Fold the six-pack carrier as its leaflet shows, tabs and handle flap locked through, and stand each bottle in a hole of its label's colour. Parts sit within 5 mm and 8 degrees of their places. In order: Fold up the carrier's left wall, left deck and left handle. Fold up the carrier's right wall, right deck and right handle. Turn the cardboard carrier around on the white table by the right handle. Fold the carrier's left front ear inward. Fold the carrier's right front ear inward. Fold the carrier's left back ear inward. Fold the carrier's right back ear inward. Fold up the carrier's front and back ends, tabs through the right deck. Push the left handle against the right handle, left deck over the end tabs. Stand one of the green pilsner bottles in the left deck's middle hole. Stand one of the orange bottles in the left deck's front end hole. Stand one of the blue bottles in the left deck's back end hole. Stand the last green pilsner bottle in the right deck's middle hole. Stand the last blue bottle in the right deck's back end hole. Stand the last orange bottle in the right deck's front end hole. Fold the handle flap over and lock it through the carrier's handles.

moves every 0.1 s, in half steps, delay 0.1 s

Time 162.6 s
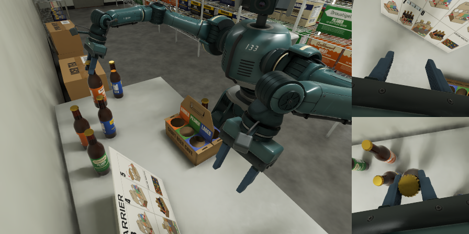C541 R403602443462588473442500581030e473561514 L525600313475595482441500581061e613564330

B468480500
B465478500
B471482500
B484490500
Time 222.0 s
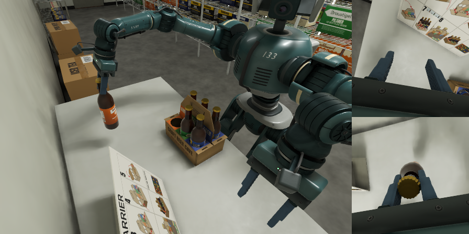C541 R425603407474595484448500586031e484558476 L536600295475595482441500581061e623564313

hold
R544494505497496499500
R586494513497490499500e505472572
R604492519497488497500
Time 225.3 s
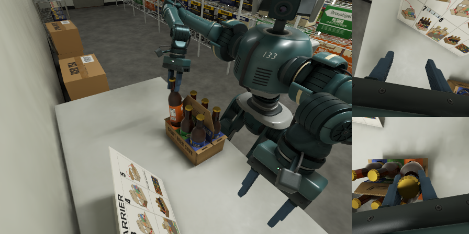C541 R493613424488593465429516568031e490557517 L536600295475595482441500581061e623564313

R516528480513500510500
R518538477515500511500
R517540480515500509500
R513546486509500505500e489498448
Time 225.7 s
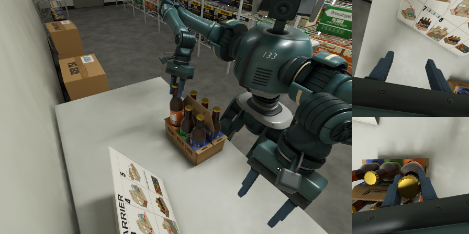C541 R496619420482595473428506569031e488554506 L536600295475595482441500581061e623564313

R509550492503500503500e492504462
R506544498503500501500e492512475
R502534499502500499515e494512485
R500518500e497508493
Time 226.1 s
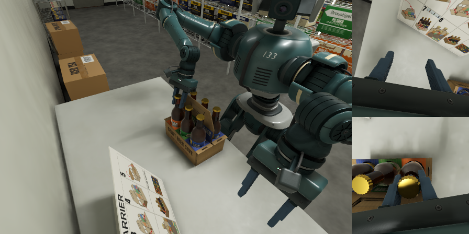C541 R498630417479595478428501570031e485555497 L536600295475595482441500581061e623563313

hold
hold
hold
hold
R500460500 L478506514503526501496
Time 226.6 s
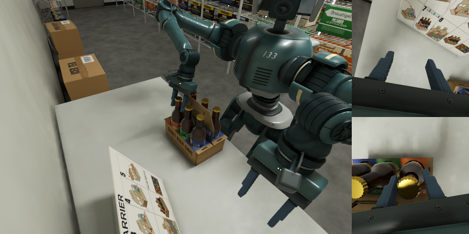C541 R498632417479595478428501570046e485556497 L536600295475595482441500581061e623563313

R498420501 L454512530505552502493
R490410507500504500500 L446514536506560504500
R476418515500508500500 L446514536504560505497
R453438528501512502500 L448514535505560507500
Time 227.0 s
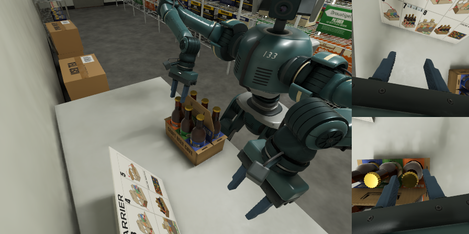C541 R497618418479595478429501571046e487551501 L528603301470595494469496595054e618564312

R432458540501518502500e516498548 L449514535505560507497
R424468545502522499500e514504548 L449512535504558509500
R424468545500522500500e512508543 L448512535504558514500
R424468545500522500500e511508537 L449514535503558516500
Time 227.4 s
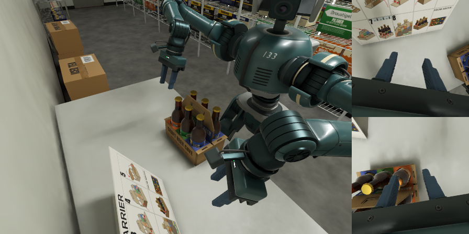C541 R484607426476595481439500579046e491551511 L517606309468594513514491599048e609565312

R424470545501522502500 L449514535503558516495
R422468546501524502500 L449514535503558518500
R427470542501522502500 L449512535503558523497
R454482526500512500500 L449512535503556523500
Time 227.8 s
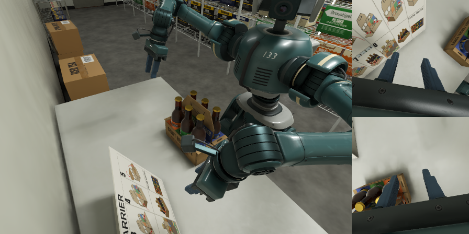C541 R467600436473595485453500589046e493553518 L505609317467589532557492582043e598569313

R486494508500504500500 L455512532504552520500
L474508520503532512500
Le489498505
hold
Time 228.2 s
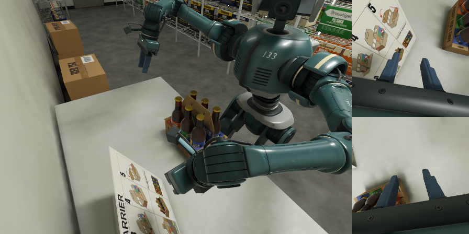C541 R461598440473595487459501591046e493553520 L496612323469583547583499556040e586574316

L500498500
L500500500500500500500
B497497500
L500500500 B491492500
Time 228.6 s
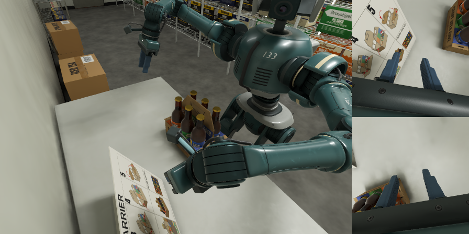C541 R461598440472595487459500591046e493553520 L496611323469583547583500556040e587573316

B485487500
B479483500
B473478500
B469474500
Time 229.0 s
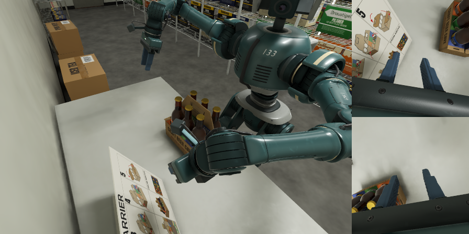C541 R463598447472595487459500591046e496553527 L499611331469583547583500556040e589573324

B465470499
B462468499
B459466500
B458465500
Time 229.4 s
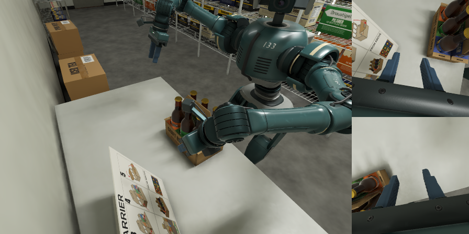C541 R470598466472595487459500591046e503553546 L505611350469583547583500556040e596573342

B457464500
B457464500
B458465500
B460467499
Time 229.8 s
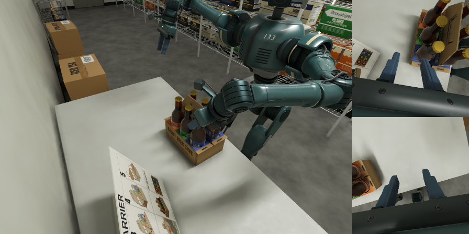C541 R479598489472595487459500591046e511553569 L514611373469583547583500556040e604573365

B464470499
B467472500
B471476500
B476480500
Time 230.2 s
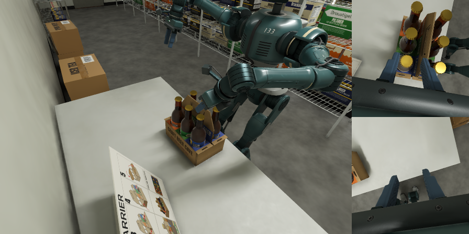C541 R486598510472595487459500591046e519553590 L521611393469583547583500556040e611573386

B482485500
B488490500
B494495500
hold
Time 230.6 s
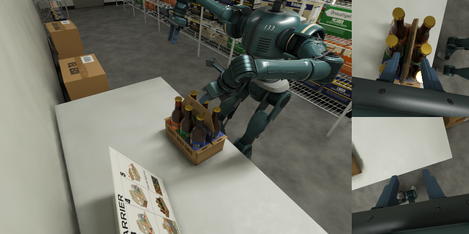C541 R490598520472595487459501591046e522553600 L525611404469583546583500556040e615573396

hold
hold
hold
hold
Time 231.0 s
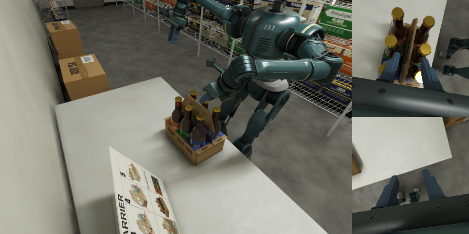C541 R490598520472595487459500591046e523553600 L525611404469583547583500556040e615573396

R501500497
R504502490497498499500
R510502478494494496500
R517502464488492492500
